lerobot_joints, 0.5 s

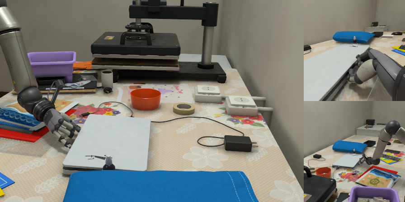R joints 140 26 -42 117 31 49 62, 364 -589 24, 67 -50 -55, -51 -85 15, 0, tips 12 22 91, 17 32 57, 5 37 62, -10 113 91. Torso joints 577. Camera 5 -1340 430, 59 72 -35, 78 -63 2
{"j1.pos": 139.8, "j2.pos": 25.8, "j3.pos": -41.5, "j4.pos": 116.7, "j5.pos": 30.6, "j6.pos": 49.4, "j7.pos": 61.8, "grip.pos": 0, "thumb_x.pos": 11.8, "thumb_y.pos": 22.0, "thumb_z.pos": 91.2, "index_x.pos": 16.9, "index_y.pos": 31.8, "index_z.pos": 57.1, "middle_x.pos": 4.7, "middle_y.pos": 36.8, "middle_z.pos": 62.3, "ring_x.pos": -10.2, "ring_y.pos": 112.6, "ring_z.pos": 90.7, "t1.pos": 577.2}

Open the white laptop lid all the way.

{"j1.pos": 138.3, "j2.pos": 25.3, "j3.pos": -41.2, "j4.pos": 116.4, "j5.pos": 30.9, "j6.pos": 49.8, "j7.pos": 60.7, "grip.pos": 1, "thumb_x.pos": 14.6, "thumb_y.pos": 23.5, "thumb_z.pos": 90.1, "index_x.pos": 16.8, "index_y.pos": 31.3, "index_z.pos": 57.6, "middle_x.pos": 4.7, "middle_y.pos": 36.7, "middle_z.pos": 62.0, "ring_x.pos": -18.3, "ring_y.pos": 112.2, "ring_z.pos": 90.4, "t1.pos": 577.4}
